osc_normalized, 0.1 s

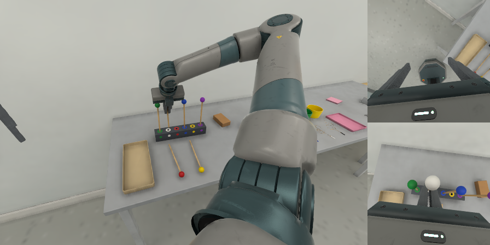R 534 -561 169, 37 -34 -87, -67 -75 1, 6. L 603 -11 321, 0 0 -100, 0 -100 0, 128. Camera 105 -74 581, 45 -66 -60, -83 -56 0

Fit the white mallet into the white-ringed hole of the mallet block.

[0.000, -0.003, -0.014, 0.000, 0.000, 0.000, 1.00, -0.002, -0.001, 0.001, 0.000, 0.000, 0.000, -1.00]
